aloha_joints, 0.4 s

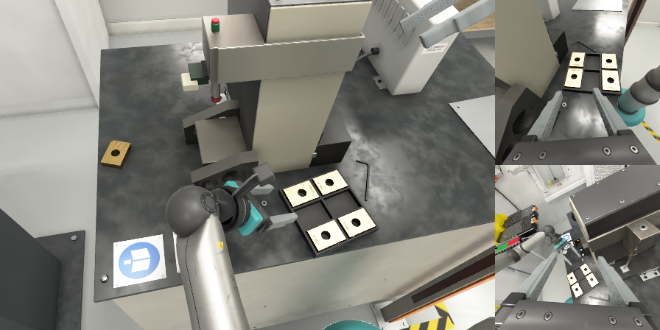R joints 74 18 -43 100 -88 82 15, 397 110 370, 3 79 -62, 87 -32 -37, 80. L joints -15 46 21 102 -85 83 -72, 327 282 68, 29 -69 -66, -92 -39 0, 60. Torso joints 401. Camera 55 441 623, 54 -18 -82, -22 -97 7
[-0.262, 0.801, 0.362, 1.788, -1.488, 1.441, -1.253, 0.75, 1.283, 0.311, -0.751, 1.742, -1.544, 1.436, 0.269, 1.00, 0.401]

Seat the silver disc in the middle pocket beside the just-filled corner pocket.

[-0.520, 0.735, 0.713, 1.752, -1.427, 1.465, -1.314, 0.75, 1.287, 0.310, -0.751, 1.742, -1.544, 1.437, 0.272, 1.00, 0.400]
